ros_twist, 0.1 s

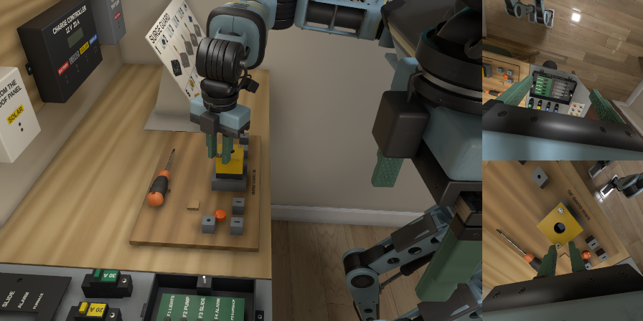R 509 -52 110, 2 0 -100, -86 51 -2, 24. L 327 351 351, 0 0 -100, 0 100 0, 110. Base. Camera 468 562 578, -1 -79 -62, -100 -1 2

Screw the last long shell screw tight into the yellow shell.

right_twist: {linear: {x: 0.008, y: 0.016, z: 0.003}, angular: {x: 0.00, y: 0.00, z: 0.00}}
right_gripper: {position: 0.033}
left_twist: {linear: {x: 0.000, y: 0.000, z: 0.000}, angular: {x: 0.00, y: 0.00, z: 0.00}}
left_gripper: {position: 0.110}
cmd_vel: {linear: {x: 0.000, y: 0.000}, angular: {z: 0.00}}
